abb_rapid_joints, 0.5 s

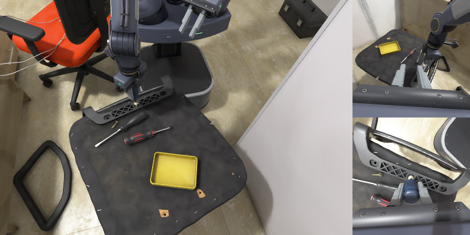R joints -20 41 -40 106 9 36 120, 447 -273 637, 0 0 -100, -68 73 0, 30. L joints -23 19 19 129 49 -14 113, 399 -77 837, 56 -59 -57, -73 -69 0, 26. Torso joints 297. Camera 943 -277 1275, -48 17 -86, 25 97 6
T_ROB_R: MoveAbsJ [-20.3,41.4,-39.6,105.8,8.5,36.4,119.8], vmax, fine, tool0;
T_ROB_R: g_MoveTo 30.4;
T_ROB_L: MoveAbsJ [-23.1,19.0,19.1,128.6,49.3,-13.5,113.1], vmax, fine, tool0;
T_ROB_L: g_MoveTo 26.4;
Set_torso [296.8];

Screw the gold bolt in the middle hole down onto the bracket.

T_ROB_R: MoveAbsJ [-8.9,37.0,-23.8,105.6,-9.6,36.5,70.1], vmax, fine, tool0;
T_ROB_R: g_MoveTo 0.0;
T_ROB_L: MoveAbsJ [-23.0,19.1,19.2,128.6,49.2,-13.6,113.1], vmax, fine, tool0;
